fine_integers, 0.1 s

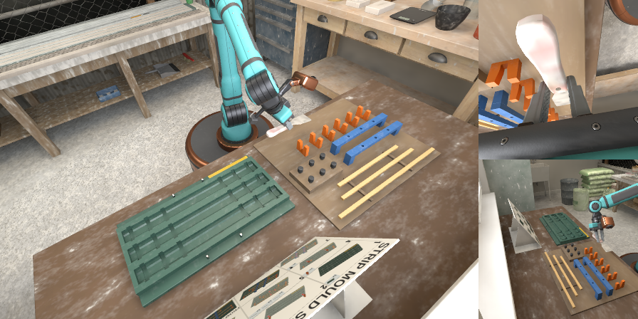R 495 -206 89, 17 45 -88, -93 36 0, 25. Base. Camera 822 -851 695, -45 50 -74, 80 59 -9
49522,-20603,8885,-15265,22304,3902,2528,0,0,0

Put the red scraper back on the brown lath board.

49958,-19176,5840,-14995,21948,4269,26,8,0,0
